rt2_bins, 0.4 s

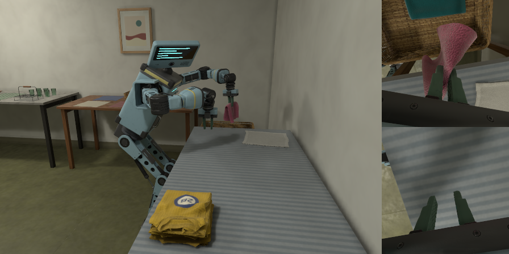R 446 -308 913, 0 17 -98, 100 1 0, 30. L 572 219 940, 8 -1 -100, 93 -36 8, 9. Base. Camera 603 -1878 1388, -16 94 -29, 99 16 -1

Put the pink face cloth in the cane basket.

0 128 128 128 128 128 128 185 151 173 119 126 122 164 243 128 128 128
